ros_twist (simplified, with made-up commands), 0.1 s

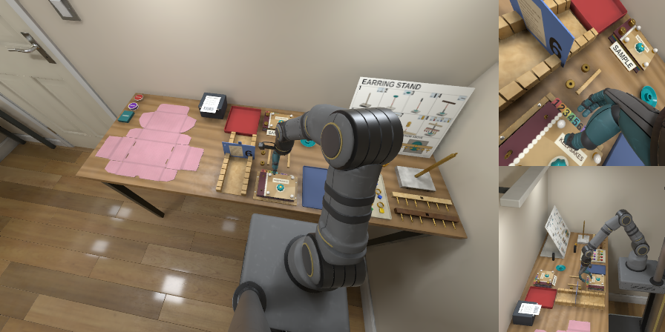R 389 127 49, -57 0 -82, 82 0 -57, 43, tips 13 11 104, 18 67 106, 3 67 105. Base. Head 9 60. Camera 6 170 708, 50 8 -86, 16 -99 0

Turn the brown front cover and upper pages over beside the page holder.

twist: {linear: {x: -0.002, y: 0.004, z: -0.015}, angular: {x: 0.00, y: 0.00, z: 0.00}}
gripper: {position: 0.044}
thumb: {thumb_x: 0.000, thumb_y: 0.000, thumb_z: 0.000}
index: {index_x: 0.000, index_y: 0.000, index_z: 0.000}
middle: {middle_x: 0.000, middle_y: 0.000, middle_z: 0.000}
cmd_vel: {linear: {x: 0.000, y: 0.000}, angular: {z: 0.00}}
head: {pan: 0.00, tilt: 0.00}
